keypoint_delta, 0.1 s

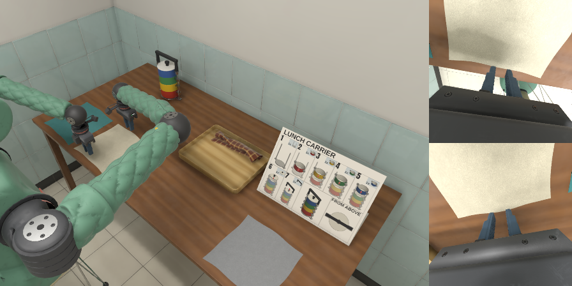R -434 1092 1313, 0 100 0, -73 0 69, 24. L -595 1094 1141, 0 100 -1, 73 0 -68, 22. Base. Camera 1931, 0 68 74, 100 1 0

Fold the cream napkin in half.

R500507499 L500507500 B500500500
